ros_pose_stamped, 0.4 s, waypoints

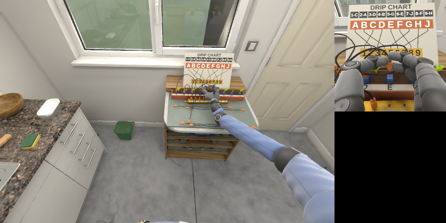R 1120 -336 973, 100 0 -4, 0 -100 -8, 1, tips 0 -15 159, 15 4 159, -15 14 160. Base. Camera 138 -5 1711, 68 2 -73, 2 -100 0
pose: {position: {x: 1.1200, y: -0.3362, z: 0.9725}, orientation: {x: -0.722, y: 0.028, z: -0.691, w: 0.026}}
gripper: {position: 0.0014}
thumb: {thumb_x: 0.0000, thumb_y: -0.0151, thumb_z: 0.1586}
index: {index_x: 0.0152, index_y: 0.0039, index_z: 0.1594}
middle: {middle_x: -0.0152, middle_y: 0.0137, middle_z: 0.1604}
base: {forward: 0.0000, left: 0.0000, turn_left: 0.000}

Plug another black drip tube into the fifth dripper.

pose: {position: {x: 1.1159, y: -0.3363, z: 0.9625}, orientation: {x: -0.732, y: 0.042, z: -0.679, w: 0.013}}
gripper: {position: 0.0000}
thumb: {thumb_x: 0.0000, thumb_y: 0.0020, thumb_z: 0.1485}
index: {index_x: 0.0152, index_y: -0.0081, index_z: 0.1524}
middle: {middle_x: -0.0152, middle_y: -0.0013, middle_z: 0.1524}
